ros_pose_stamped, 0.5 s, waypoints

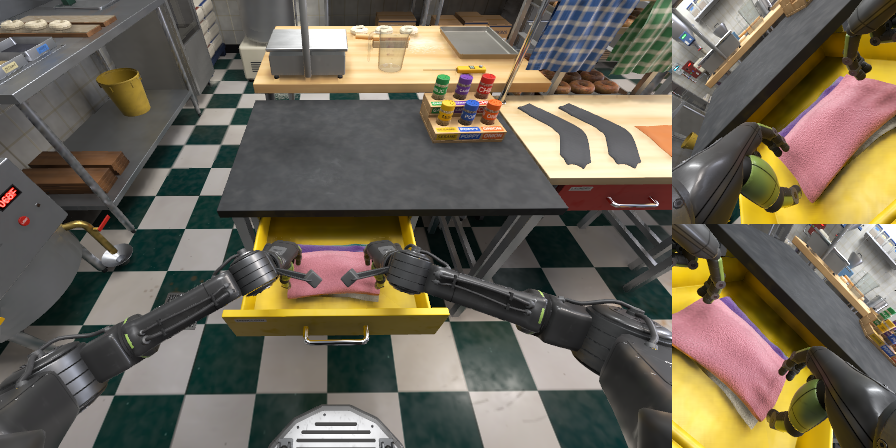R 462 -96 790, 4 -1 -100, 99 17 4, 51, tips 15 14 124, 24 80 125, 6 80 125, -10 40 66, -22 39 59. L 463 111 789, 6 0 -100, -98 17 -6, 51, tips 15 -14 124, 23 -80 125, 6 -80 125, -10 -40 66, -22 -39 60. Base. Head 0 50. Camera 100 0 1410, 64 0 -77, 0 -100 0
right_pose: {position: {x: 0.4621, y: -0.0959, z: 0.7896}, orientation: {x: 0.645, y: 0.764, z: 0.012, w: 0.019}}
right_gripper: {position: 0.0508}
right_thumb: {thumb_x: 0.0148, thumb_y: 0.0140, thumb_z: 0.1241}
right_index: {index_x: 0.0237, index_y: 0.0797, index_z: 0.1253}
right_middle: {middle_x: 0.0063, middle_y: 0.0798, middle_z: 0.1252}
right_ring: {ring_x: -0.0100, ring_y: 0.0402, ring_z: 0.0660}
right_little: {little_x: -0.0216, little_y: 0.0392, little_z: 0.0592}
left_pose: {position: {x: 0.4630, y: 0.1109, z: 0.7888}, orientation: {x: -0.644, y: 0.765, z: -0.018, w: 0.022}}
left_gripper: {position: 0.0509}
left_thumb: {thumb_x: 0.0150, thumb_y: -0.0139, thumb_z: 0.1243}
left_index: {index_x: 0.0234, index_y: -0.0796, index_z: 0.1253}
left_middle: {middle_x: 0.0062, middle_y: -0.0800, middle_z: 0.1255}
left_ring: {ring_x: -0.0097, ring_y: -0.0402, ring_z: 0.0661}
left_little: {little_x: -0.0216, little_y: -0.0387, little_z: 0.0599}
base: {forward: 0.0000, left: 0.0000, turn_left: 0.000}
head: {pan: 0.000, tilt: 0.871}

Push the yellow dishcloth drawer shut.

right_pose: {position: {x: 0.4532, y: -0.1071, z: 0.8399}, orientation: {x: 0.652, y: 0.758, z: 0.006, w: 0.012}}
right_gripper: {position: 0.0512}
right_thumb: {thumb_x: 0.0149, thumb_y: 0.0143, thumb_z: 0.1241}
right_index: {index_x: 0.0237, index_y: 0.0793, index_z: 0.1253}
right_middle: {middle_x: 0.0063, middle_y: 0.0800, middle_z: 0.1252}
right_ring: {ring_x: -0.0100, ring_y: 0.0402, ring_z: 0.0659}
right_little: {little_x: -0.0210, little_y: 0.0394, little_z: 0.0584}
left_pose: {position: {x: 0.4549, y: 0.1215, z: 0.8391}, orientation: {x: -0.651, y: 0.759, z: -0.009, w: 0.018}}
left_gripper: {position: 0.0512}
left_thumb: {thumb_x: 0.0150, thumb_y: -0.0134, thumb_z: 0.1243}
left_index: {index_x: 0.0233, index_y: -0.0792, index_z: 0.1253}
left_middle: {middle_x: 0.0062, middle_y: -0.0795, middle_z: 0.1255}
left_ring: {ring_x: -0.0098, ring_y: -0.0396, ring_z: 0.0654}
left_little: {little_x: -0.0209, little_y: -0.0395, little_z: 0.0592}
base: {forward: 0.0003, left: -0.0001, turn_left: 0.000}
